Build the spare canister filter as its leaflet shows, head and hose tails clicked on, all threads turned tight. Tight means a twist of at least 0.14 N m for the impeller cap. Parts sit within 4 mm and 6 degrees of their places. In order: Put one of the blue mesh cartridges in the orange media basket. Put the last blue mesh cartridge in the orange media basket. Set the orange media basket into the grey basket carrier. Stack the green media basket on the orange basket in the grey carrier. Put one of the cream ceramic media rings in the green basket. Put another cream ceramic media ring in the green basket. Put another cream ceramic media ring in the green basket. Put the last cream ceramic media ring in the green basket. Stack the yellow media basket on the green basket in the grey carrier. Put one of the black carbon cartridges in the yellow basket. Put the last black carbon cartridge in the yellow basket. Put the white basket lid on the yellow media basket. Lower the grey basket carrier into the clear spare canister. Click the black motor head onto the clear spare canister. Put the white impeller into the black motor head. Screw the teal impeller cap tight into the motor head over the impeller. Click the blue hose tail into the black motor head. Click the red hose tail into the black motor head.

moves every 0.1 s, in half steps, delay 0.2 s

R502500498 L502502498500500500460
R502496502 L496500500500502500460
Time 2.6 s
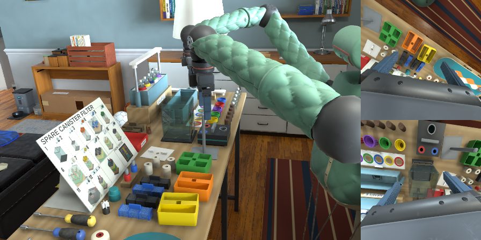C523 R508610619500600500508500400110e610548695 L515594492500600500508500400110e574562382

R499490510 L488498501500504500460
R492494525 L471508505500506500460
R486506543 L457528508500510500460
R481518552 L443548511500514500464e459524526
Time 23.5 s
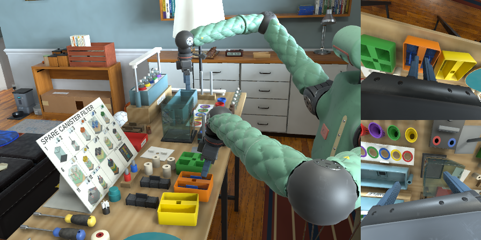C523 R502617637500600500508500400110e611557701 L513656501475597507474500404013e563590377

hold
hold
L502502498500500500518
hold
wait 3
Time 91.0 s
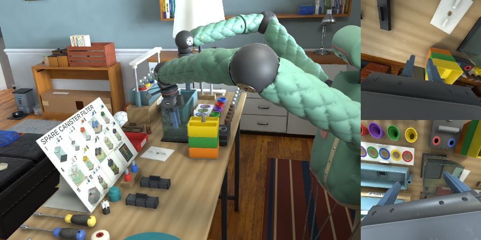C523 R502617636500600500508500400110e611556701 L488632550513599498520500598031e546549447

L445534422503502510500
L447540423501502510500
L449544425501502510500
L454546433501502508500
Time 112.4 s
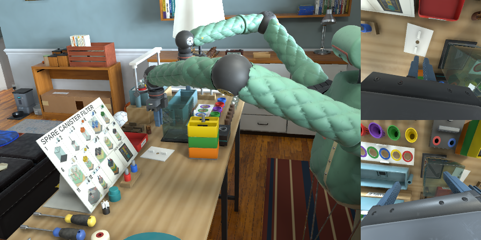C523 R502617637500600500508500400110e611556701 L467644581501600500538500593013e537561476

L472546497
L486532499
L496520500
L500508498
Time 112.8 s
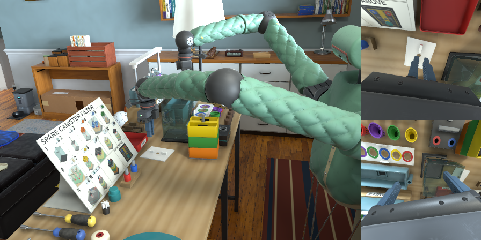C523 R502617636500600500508500400110e611556701 L459656581500600500539500592013e533572480

hold
hold
hold
hold
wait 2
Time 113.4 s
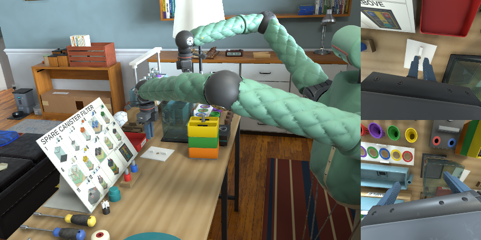C523 R502617637500600500508500400110e611556701 L458657581500600500539500592013e532574480

L504500498500502500508
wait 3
L502510498
L502526496
L502542496
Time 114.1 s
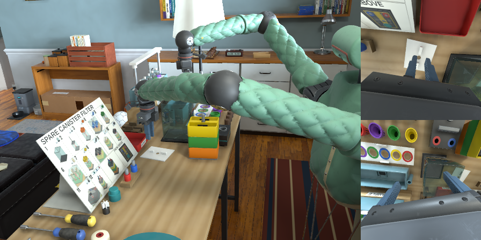C523 R502617637500600500508500400110e611556701 L458657581500600500540500592021e532574480

L502554496
L502556498e490536525
L504548498e490534525
L504534498
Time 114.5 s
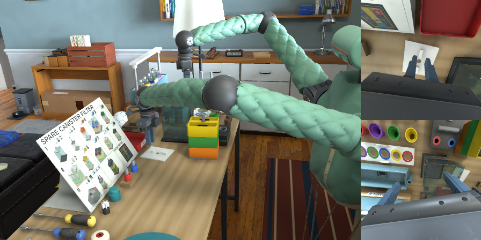C523 R502617637500600500508500400110e611556701 L458666581500600500540500592021e530578480

L502524496
L502514498
L502506498
hold
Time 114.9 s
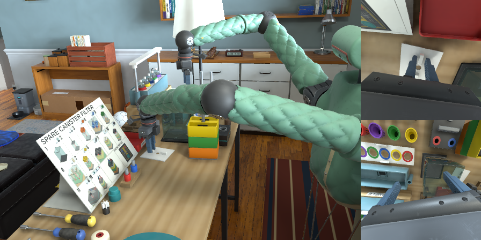C523 R502617637500600500508500400110e611556701 L459674581500600500540500592021e529581481

hold
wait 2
L502500498500500500479
hold
hold
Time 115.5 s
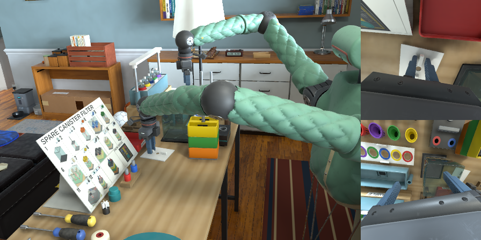C523 R502617637500600500508500400110e611556701 L458675581500600500540500592021e529582481

hold
L502490496
L502474496
L504452498
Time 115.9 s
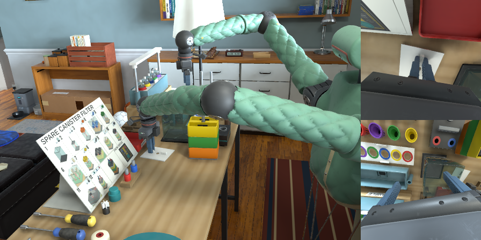C523 R502617637500600500508500400110e611556701 L458675581500600500540500592009e529582481

L506430499
L510414497
L520406496500498500500
L531404495500494500500
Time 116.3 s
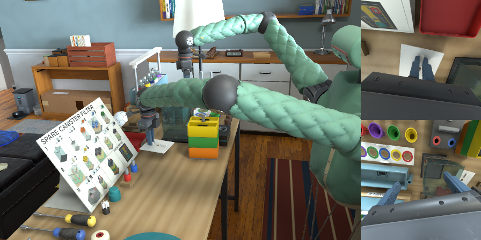C523 R502617637500600500508500400110e611556701 L459663581500600500540500592009e531577480

L543406492500492500500e524448500
L555410491500492500500
L565420492500492500500
L571428491498490500500
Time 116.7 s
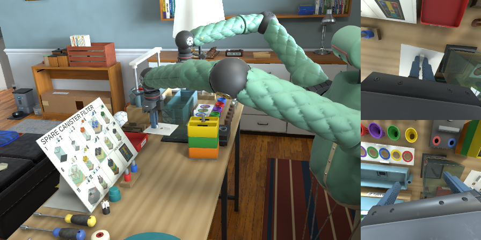C523 R502617637500600500508500400110e611557701 L466642580500600500536500593009e536564477

L580434487500488498500
L589442488500488498500
L592454487500486498500
L594464487500486500500e534454485
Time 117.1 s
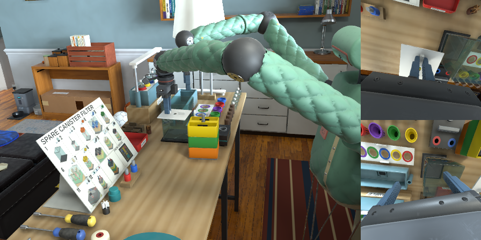C523 R502617637500600500508500400110e611557701 L482626578499600500529500596009e544550470

L589476488500488500500e531460489
L581488490500492498500e523472492
L563502492500494498500e511486495
L543512492
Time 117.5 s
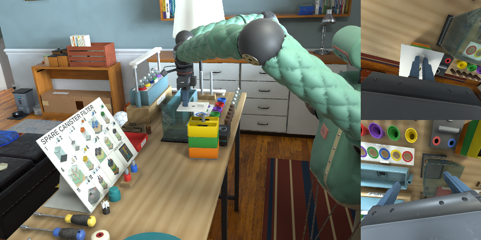C523 R502617637500600500508500400110e611557701 L502619576499600500519500598009e553537463

L523514494
L510512497
hold
hold
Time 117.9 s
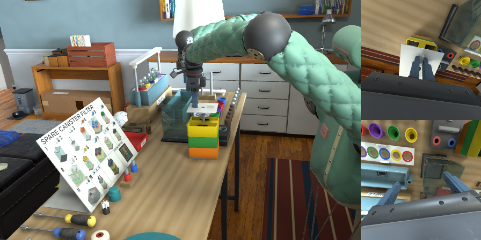C523 R502617637500600500508500400110e611556701 L510621575500600500517500598009e556534461

hold
hold
hold
hold
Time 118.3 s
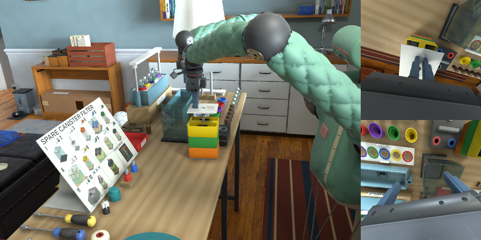C523 R502617637500600500508500400110e611556701 L510622575500600500517500598009e556534461

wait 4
L504512498500496500500
L504526496500494500500
L504530496500496500500
L502528498
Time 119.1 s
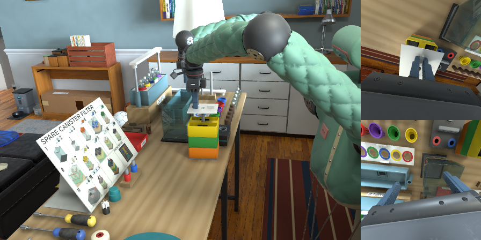C523 R502617637500600500508500400110e611556701 L510623575500600500516500599009e556534461

L502528498
L502530498
L502534498
L502530498
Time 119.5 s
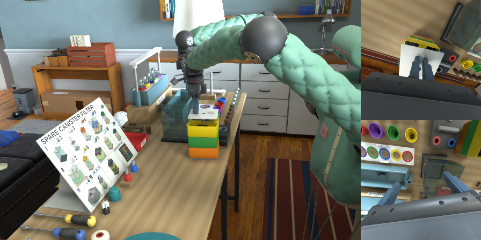C523 R502617637500600500508500400110e611556701 L510629575500600500515500599009e554536462

L504522498
L504514498
hold
L502502498500498500500
